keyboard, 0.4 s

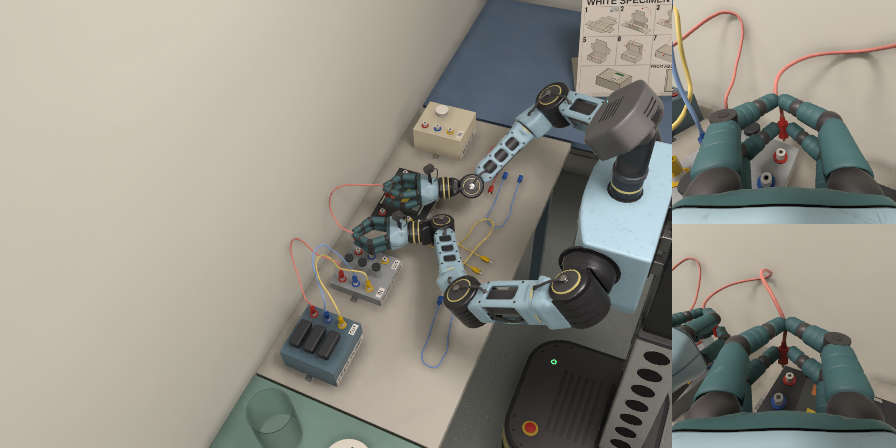R -56 1493 1315, -100 2 4, 4 0 100, 0, tips 18 -4 132, 19 8 131, -19 10 130, -19 -11 130. L -145 1508 1187, -100 3 7, 6 -6 100, 0, tips 18 0 129, 19 -12 130, -19 -11 130, -19 10 130. Base. Camera 1615, -10 77 63, 99 13 0

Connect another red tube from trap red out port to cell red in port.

R> a2 w1 L> f3 w1 k2 q1 j1
